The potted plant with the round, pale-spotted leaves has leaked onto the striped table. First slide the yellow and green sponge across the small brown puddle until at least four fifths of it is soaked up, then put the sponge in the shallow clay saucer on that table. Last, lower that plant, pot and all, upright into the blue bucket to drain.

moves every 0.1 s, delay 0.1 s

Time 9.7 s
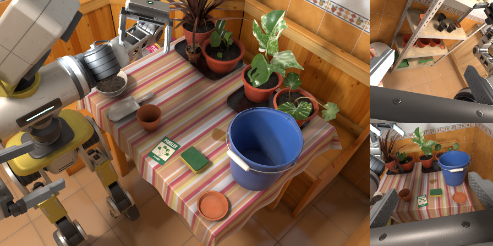C553 R437635329571527566569494428110e368686288 L477637417497541409407465488110e472680495

hold
L505505503501500500500
L514512507502501500497
L523522511503502501500
L530532513503502501500
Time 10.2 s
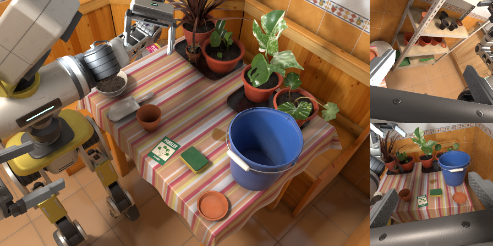C553 R437635329571527566569494428110e368686288 L481640418495543410407465488107e471682495

L531540513503502500500
L529546511502502499496e481523497
L526549507e480524495
L523551503e480523494
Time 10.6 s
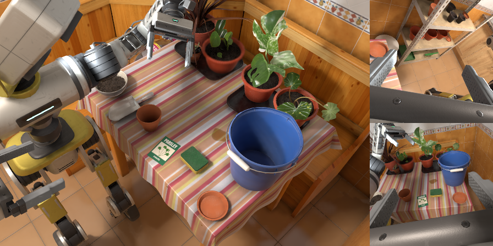C553 R437635329571527566569494428110e368686288 L493658423492545411407465490103e463690495

L519552500501499499500e477521495
L516553498500498498496e477522492
L512545498500498498500e480519492
L507531497e481503501
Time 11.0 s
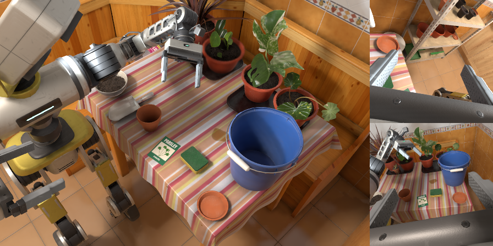C553 R437635329571527566569494428110e368686288 L501680423494545411406466489099e453700492

L505522497500498499500e475472518
L504520498e473450527
L504521499501498499500e480451522
L505526497501498498497e488464513
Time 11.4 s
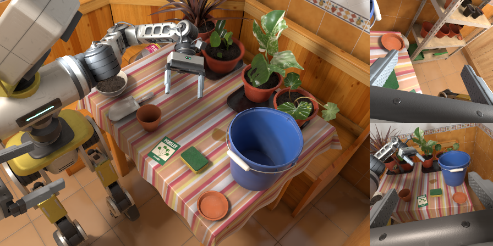C553 R437635329571527566569494428110e368686288 L503690422496545411406467488099e444691498

L506539494500496498500e492476507
L507550492500495498500e494489504
L506554490501493497500e500491502
L506554489503492496500e507486503
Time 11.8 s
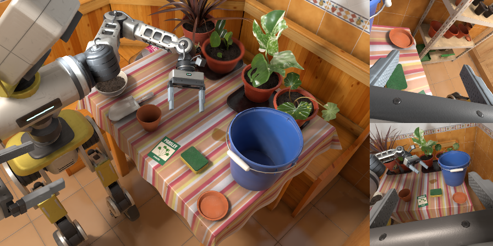C553 R437635329571527566569494428110e368686288 L506708419503545411406470482096e440680501

L504555489504490496500e511486503
L504555489506489496500e513496501
L504553489508487496500e516500500
L504546490509486495500e525494499
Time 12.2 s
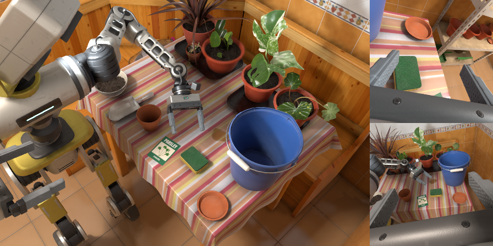C553 R437635329571527566569494428110e368686288 L508732414518551416408477467096e444677502

L503535493510487496500e538478500
L504525495509489496500e562460494
Re500499500 L504518495508489496500e582453479
Re500499500 L503517495509488496500e583464467
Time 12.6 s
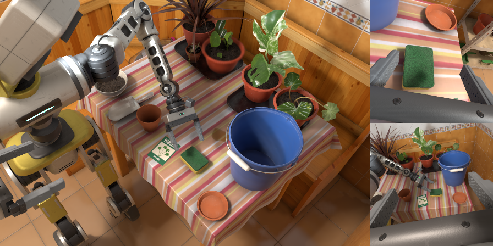C553 R437635329571527566569494428110e368686288 L509746411535559427415489449096e461669501

L502517498510489497500e561485466
L501513500508492497500e536498477
L502506501505494498500e518502486
L501502501e507501495
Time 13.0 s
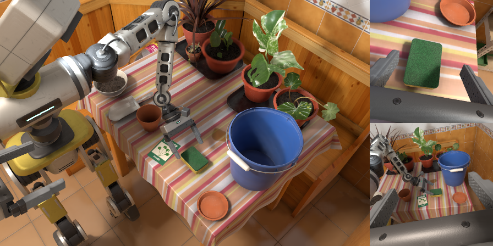C553 R437635329571527566569494428110e368686288 L510752410547565441422499437096e487660489

hold
hold
hold
L506507496
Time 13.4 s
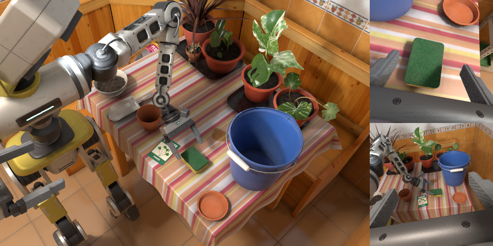C553 R437635329571527566569494428110e368686288 L510752410548566442424500436096e489660488

L511515492
L512523491
L511526492
L508523495
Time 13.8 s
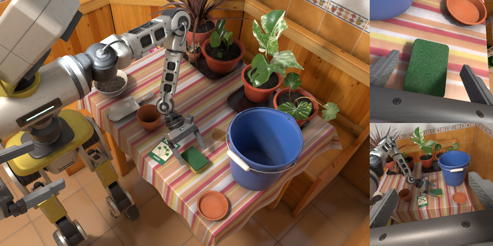C553 R437635329571527566569494428110e368686288 L514759407548566442423500436096e495663482

L504518497e513510483
L501510499e505506492
Le500502498
hold
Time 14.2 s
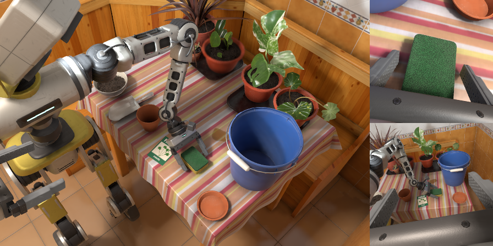C553 R437635329571527566569494428110e368686287 L515765406548566442423500436096e502668474

L500500501501500500497
hold
L500500500500500500497
hold
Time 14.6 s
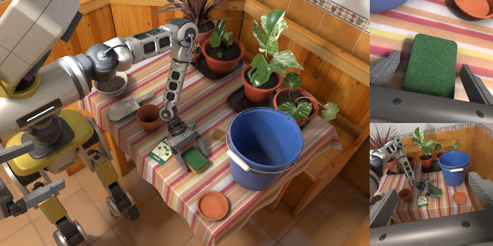C553 R437635329571527566569494428110e368686287 L515765406548566443424500436090e502668474

L500500500500501500497
hold
L500500500500500500497
hold
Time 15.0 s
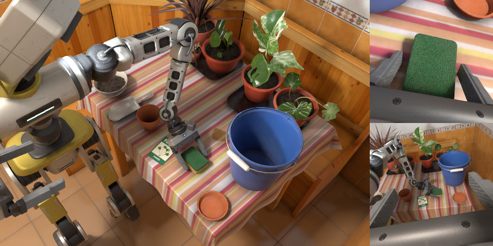C553 R437635329571527566569494428110e368686287 L515765406548566442423500436084e502668474

L500500499500500500497
hold
L500500500500500500497
hold
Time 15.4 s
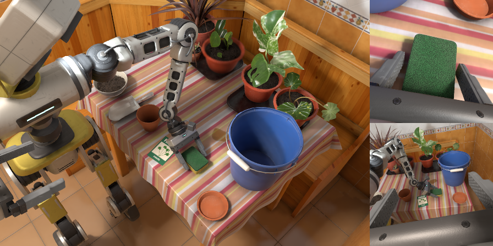C553 R437635329570527566569494428110e368686287 L515765406548566442423500436078e502668474

L500500500500500500497
L500500500
L500500500500500500497
hold
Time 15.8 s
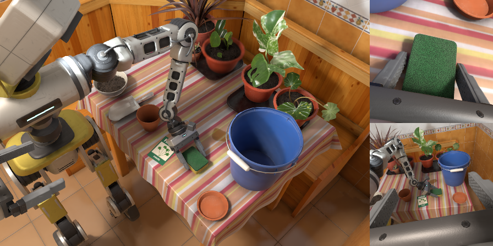C553 R437635329571527566569494428110e368686287 L515765406548566442423500436072e502668474

L500500500500500500497
hold
L500500500500500500497
hold
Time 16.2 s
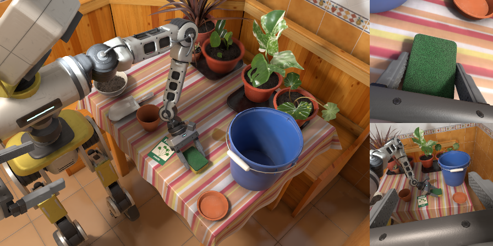C553 R437635329571527566569494428110e368686287 L515765406548566442423500436066e502668474

L500500500500500500497
hold
L500500500500500500497
hold
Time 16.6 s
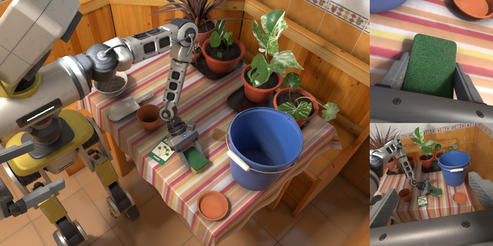C553 R437635329571527566569494428110e368686287 L515765406548566442423500436061e502668474

L500500500500500500497
hold
L500500500500500500497
hold
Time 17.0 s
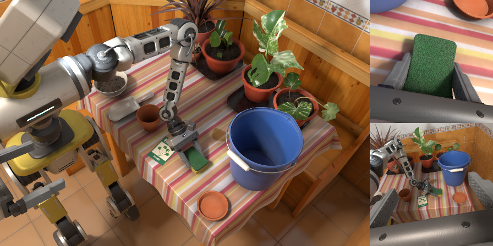C553 R437635329571527566569494428110e368686287 L515765406548566442423500436057e502668474

L500501500500500500497
hold
L500500500500500500497
hold
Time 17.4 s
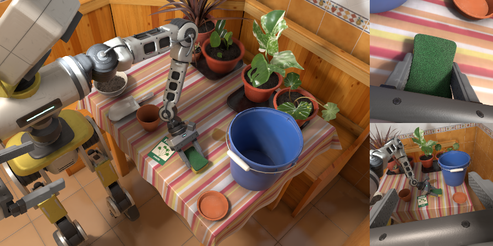C553 R437635329571527566569494428110e368686287 L515765406548566442423500436053e502668474

L500500500500500500497
hold
L500501500500500500497
hold
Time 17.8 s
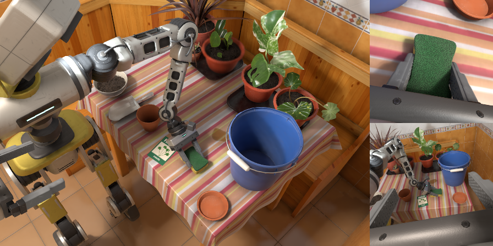C553 R437635329571527566569494428110e368686287 L515765406548566442423500436050e502668474

L500501500500500500497
hold
L500500500500500500497
hold
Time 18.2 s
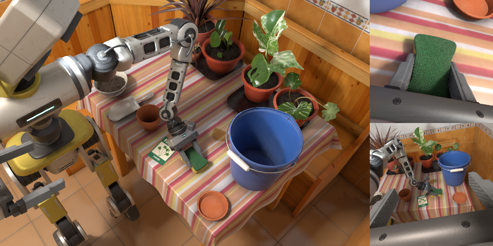C553 R437635329571527566569494428110e368686287 L515765406548566442423500436048e502668474

L500501500500500500497
hold
L500501500500500500497
hold
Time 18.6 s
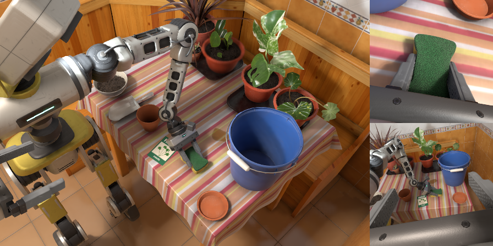C553 R437635329571527566569494428110e368686287 L515765406548565442423500436045e502668474

L500500500500500500497
hold
hold
L500501500
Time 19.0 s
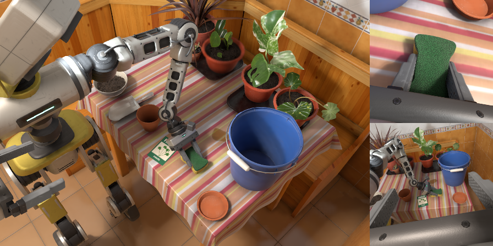C553 R437635329571527566569494428110e368686287 L515765406548565442423500436044e502668474

hold
hold
L501494502500497501500
L501487503500494501500
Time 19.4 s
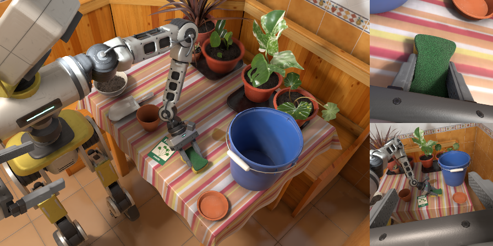C553 R437635329571527566569494428110e368686287 L515765406549566442423500436044e502668474

L503486507500490500500
L505489513500486499500
L506493520500483500500
L506495525500482500500
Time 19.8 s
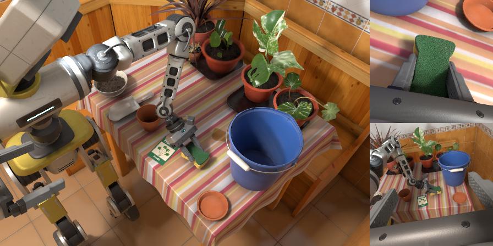C553 R437635329570527566569494428110e368686287 L517760410557566451435500424044e499666477

L507496529500482500500e498496504
L508498532500483500500e498495504
L508499534500483500500e498496504
L508501535500482500500e498497503
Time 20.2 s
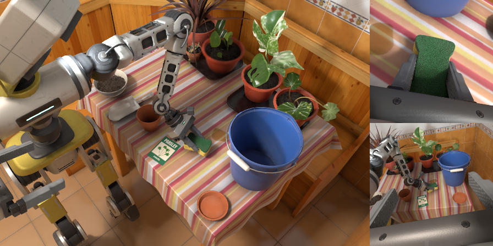C553 R437635329570527566569494428110e368685288 L520759423568566467457500410044e498664479

L508502534500482500500e499498502
L507502533501482500500e500499501
L506503531501482500500e501501500
L505504528500483500500e502503499
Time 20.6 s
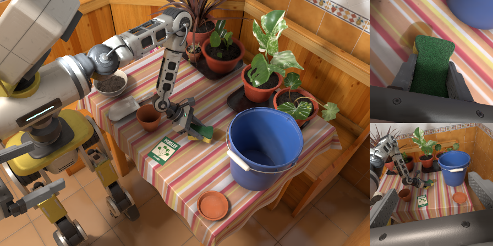C553 R437635329571527566569494428110e368686288 L523759437574566487482500402044e497662480

L504505522500484500500
L503505516500484500500
L502504510500488500500
L501503505500492500500
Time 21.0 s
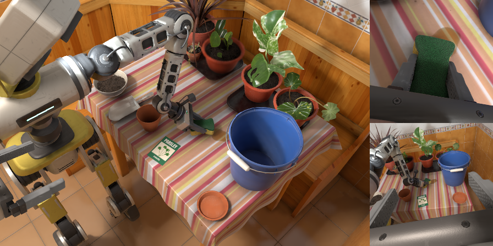C553 R437635329571527566569494428110e368686288 L525761446575566504506500400044e498663479

L500501502500496500500
hold
hold
L505507498
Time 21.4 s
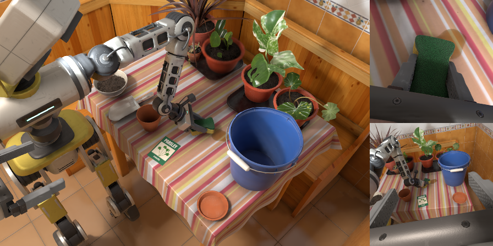C553 R437635329571527566569494428110e368686288 L525762447575566508511500401044e499665478

L511513497
L516511495
L518505495
L520503494
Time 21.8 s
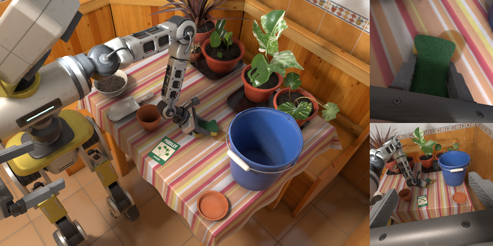C553 R437635329571527566569494428110e368686288 L529765446575566508511500401044e500667476

L521502493
L521501493500500500500
L521501493
L521501494
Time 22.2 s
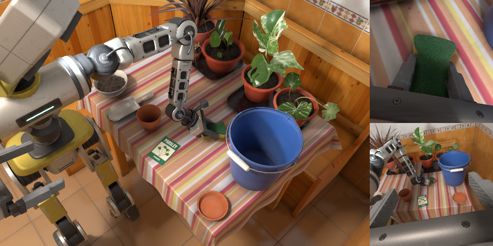C553 R437635329571527566569494428110e368686288 L538765443575566508511500401044e501667475

L521501494
L521501493
L520501493
L520501493
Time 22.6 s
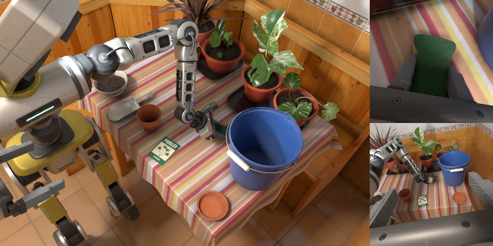C553 R437635329571527566569494428110e368686288 L546765440575566509511500401044e502668474

L520501494
L520501494
L518501494
L511501496
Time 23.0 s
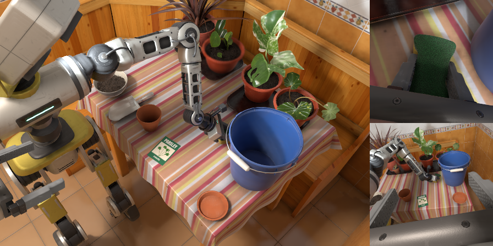C553 R437635329571527566569494428110e368686288 L554765438575566508511500401044e503669472

hold
hold
hold
L498491501501501501500
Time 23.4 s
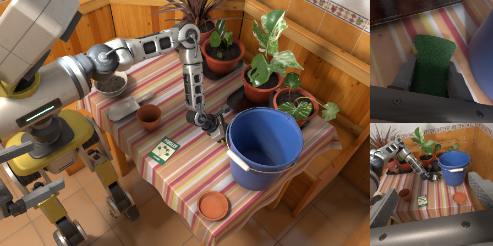C553 R437635329571527566569494428110e368686288 L556765437575566508511500401044e504669471

L493481502502501503500
L483482505504503508500
L471489505506505512500
L465492499507508514500
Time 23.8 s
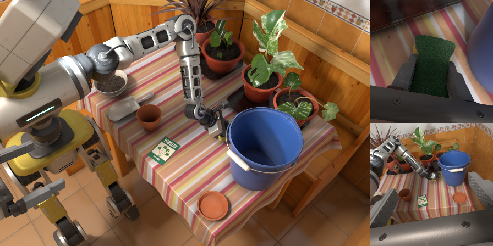C553 R437635329570527566569494428110e368686288 L551760438570571509508505400044e500665476

L462492489505510514500
L462492475502513513500
L464492464500514511500
L470492454498515507500
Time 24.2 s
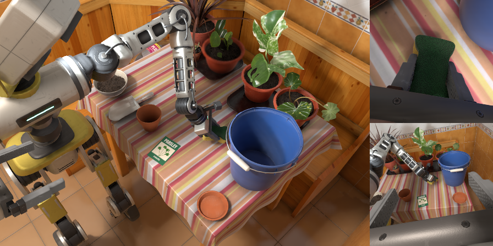C553 R437635329570527566569494428110e368686288 L535756431556583503490511401044e496661481

L475494448495516504500
L480495445494517502500
L484496443493517500500
L490497442492516498500
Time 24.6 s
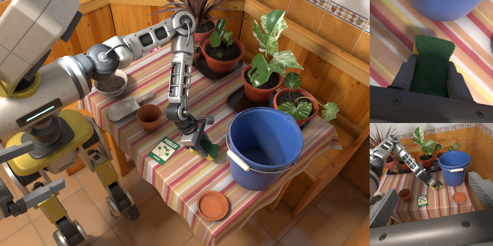C553 R437635329570527566569494428110e368686288 L525753410550585486466504406044e500663477

L493498444492516496500
L497499447493517495500
L500501450493517495500
L503503454493516494500e511512476
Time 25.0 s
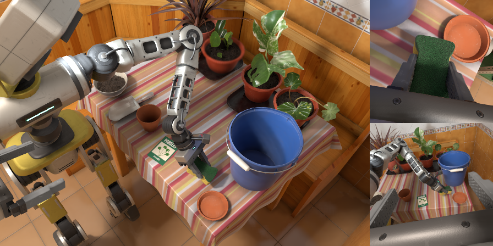C553 R437635329571527566569494428110e368686288 L522753386548580465445497417044e506670467

L505504457493516493500e510510477
L509505461494516493500
L511507467495516493500
L514508474496515493500
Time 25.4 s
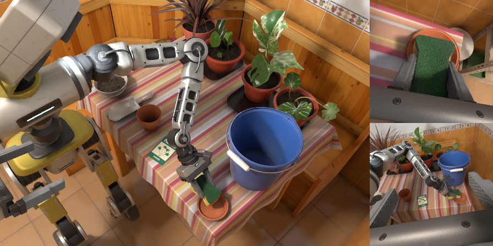C553 R437635329571527566569494428110e368686287 L525755368545571447426496433044e510675458

L514510481497514494500
L510512489498509496500
L504513496499504498500
L501509499
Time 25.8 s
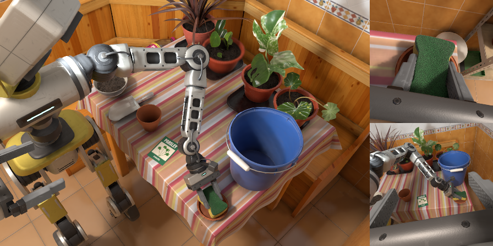C553 R437635329571527566569494428110e368686287 L529759361540566437416500446044e511679453

hold
hold
hold
L500501501500500500532
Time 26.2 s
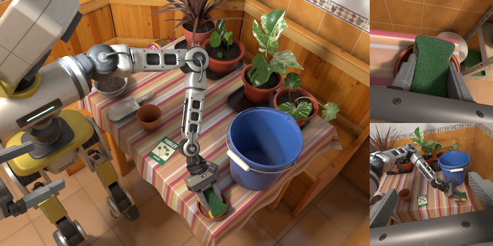C553 R437635329571527566569494428110e368686287 L530761361540566436416500446044e511680452

hold
hold
hold
hold
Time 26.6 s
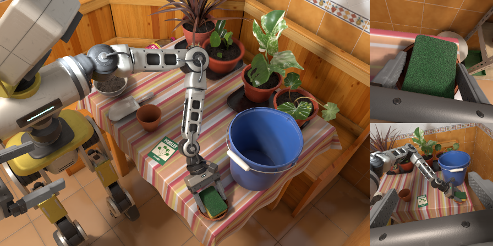C553 R437635329570527566569494428110e368686287 L530761361540566436416500446076e511680453

hold
hold
hold
L498488502500500500497
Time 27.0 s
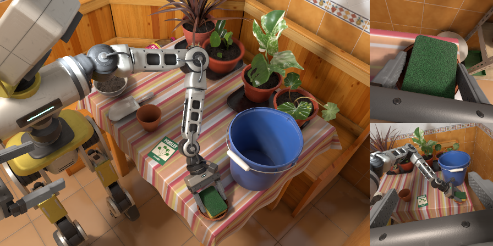C553 R437635329570527566569494428110e368686287 L530761361540566436416500446076e511680453

L496476504500501500496
L494469498496506499500
L493467489493511498500
L493467484491514497500
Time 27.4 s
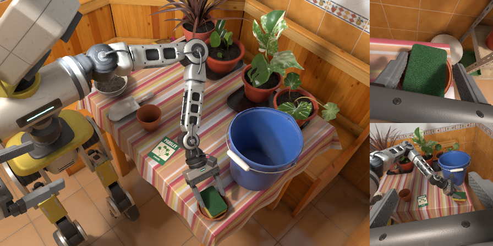C553 R437635329571527566569494428110e368686287 L528751361537563432413499451072e510676457

L494468483491516497495
L494470484492517496500
L495470485493517495500
L495470487494516495500
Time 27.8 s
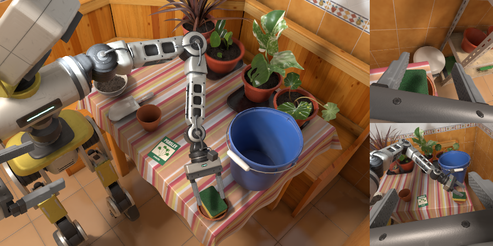C553 R437635329570527566569494428110e368686287 L525738354523552418404499473067e509672461

L496470488494517495496
L497471491496517494500
L498472494497517493500
L500473497499517493500
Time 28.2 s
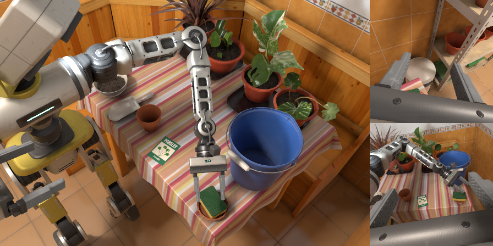C553 R437635329570527566569494428110e368686287 L523725350505545411400506497063e509668462

L502476500501516492495
L506476503503515491500
L509478508505515491500e500493503
L513480512508514490500e498496504
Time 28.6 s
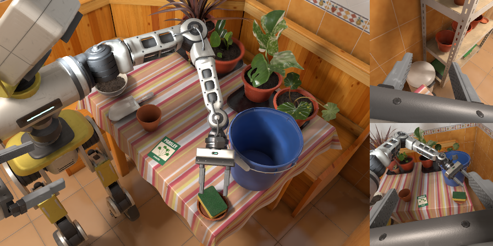C553 R437635329571527566569494428110e368686287 L525715350490547413404518521058e510661461

L518483517510511490495
L524482520511509490500
L528484524513507490497
L532484529515503490500
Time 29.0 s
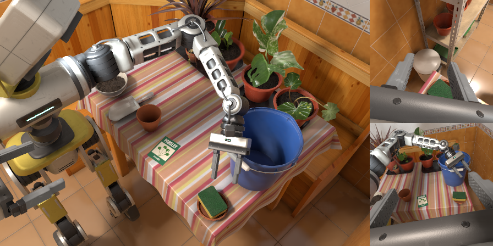C553 R437635329571527566569494428110e368686287 L533707358485562423412527539050e509659463

L534484533516500491500
L535484536517496493500
L536485537517494494495
L534486538516492495500
